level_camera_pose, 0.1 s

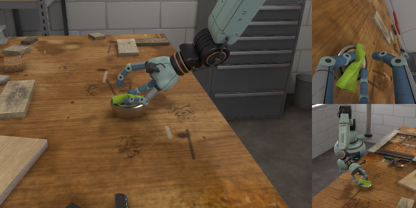R -73 339 786, -84 53 10, -17 -43 89, 43, tips 0 -30 147, 26 15 147, -26 15 146. Camera 401, 1 43 90, 100 -1 0
R482585446416553510483457589043t500500500i500500500m500500500

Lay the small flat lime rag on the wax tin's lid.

R482584446416553510483457589043
